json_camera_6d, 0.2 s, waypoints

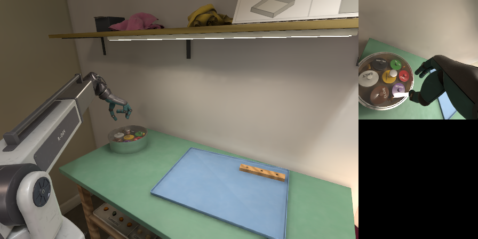R -302 -12 1087, 6 94 32, 91 -18 37, 43, tips 15 18 122, 24 77 123, 6 77 122, -8 31 78, -18 32 70. Base. Camera 586, -3 -93 -38
{"arm": {"position": [-0.302, -0.012, 1.087], "rotation": [-0.410, -0.275, 0.870, 0.910, -0.182, 0.371], "gripper": 0.043, "thumb": [0.015, 0.018, 0.122], "index": [0.024, 0.077, 0.123], "middle": [0.006, 0.077, 0.122], "ring": [-0.008, 0.031, 0.078], "little": [-0.018, 0.032, 0.070]}, "base": [0.000, 0.000, 0.000]}

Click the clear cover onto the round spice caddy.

{"arm": {"position": [-0.303, -0.014, 1.080], "rotation": [-0.408, -0.270, 0.872, 0.911, -0.180, 0.371], "gripper": 0.043, "thumb": [0.015, 0.018, 0.121], "index": [0.023, 0.076, 0.123], "middle": [0.006, 0.077, 0.122], "ring": [-0.008, 0.031, 0.077], "little": [-0.018, 0.032, 0.070]}, "base": [0.000, 0.000, 0.000]}
